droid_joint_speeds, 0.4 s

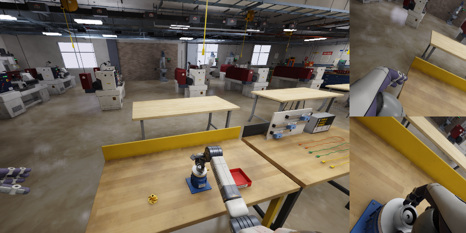R joints 20 27 23 79 19 -71 -4, 565 -555 1007, 0 0 -100, 92 -38 0, 47, tips 15 16 124, 24 78 125, 6 78 125, -10 41 61, -21 39 57. L joints 43 18 -3 107 48 -93 60, 612 144 1314, 9 -81 -58, -97 -20 14, 96, tips 15 12 123, 21 -106 124, 4 -106 125, -13 -107 122, -28 -104 102. Torso joints 897. Base. Camera 125 -53 1643, 75 -53 -40, -57 -82 0

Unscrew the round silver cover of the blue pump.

[0.37, -0.43, -0.02, -0.18, -1.62, -0.43, 1.84, 0.51, 0.000, 0.000, 0.000, 0.000, 0.000, 0.000, 0.000, 0.000, 0.000, 0.000, 0.001, 0.002, 0.000, 0.000, 0.000, 0.00, 0.00, 0.00, 0.00, 0.00, 0.00, 0.00, 0.00, 0.000, 0.000, 0.000, 0.000, 0.000, 0.000, 0.000, 0.000, 0.000, 0.000, 0.000, 0.000, 0.000, 0.000, 0.000, 0.000, 0.000, 0.000, 0.000]
